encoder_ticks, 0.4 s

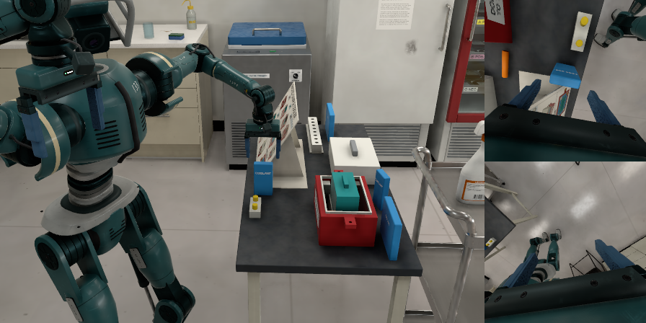R joints -6 133 37 92 -44 109 -153, 345 -335 571, 0 0 -100, 0 -100 0, 110. L joints 93 107 -110 119 -100 76 -53, 262 484 155, 0 1 -100, -92 -40 0, 90. Torso joints 457. Base. Camera 939 -801 880, -45 76 -46, 87 50 -2
1976,3556,2467,3094,1551,3289,308,110,3109,3268,794,3404,914,2911,1442,90,457,0,0,2048

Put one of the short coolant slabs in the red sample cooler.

1976,3556,2467,3094,1551,3289,308,110,3088,3243,761,3390,897,2859,1460,83,457,0,0,2048
